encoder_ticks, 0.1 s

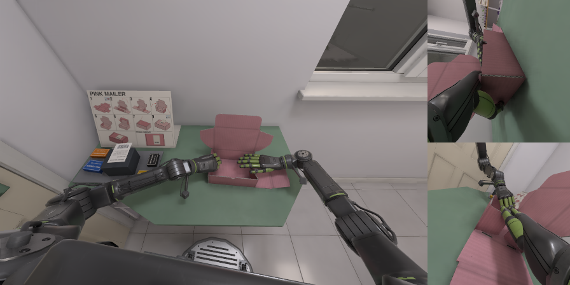R joints 36 28 -38 56 112 -80 -93, 461 -129 785, -12 50 -86, 0 86 50, 28, tips 50 106 75, 27 143 97, 4 153 102, -18 145 98, -40 125 82. L joints 29 42 -62 106 25 -26 -26, 476 79 805, 67 -3 -74, -12 98 -16, 14, tips 12 -34 122, 21 -62 124, 4 -64 124, -13 -66 121, -28 -66 109. Torso joints 438. Base. Head 9 49. Camera 94 12 1405, 66 10 -75, 15 -99 0
2458,2368,1611,2685,3320,1134,988,28,50,106,75,27,143,97,4,153,102,-18,145,98,-40,125,82,2376,2531,1343,3259,2332,1755,1753,14,12,-34,122,21,-62,124,4,-64,124,-13,-66,121,-28,-66,109,438,0,0,2048,2145,2601

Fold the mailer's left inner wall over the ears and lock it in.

2456,2364,1606,2672,3313,1134,984,30,50,103,78,27,143,97,4,153,102,-19,146,96,-40,122,86,2337,2508,1364,3239,2253,1764,1742,13,12,-36,121,21,-62,124,4,-64,124,-13,-66,121,-28,-67,109,437,0,0,2048,2144,2602
